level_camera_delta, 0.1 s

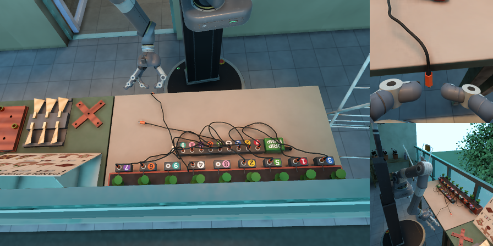R -235 1010 660, 0 66 -75, -99 10 9, 23, tips 0 -24 158, 30 122 160, 0 22 160, -30 125 157. Base. Camera 1009, -6 91 41, 100 7 0

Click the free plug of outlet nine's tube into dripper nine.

R500502498499500501498t500500500i500504497m500498499r500500500 B500500500
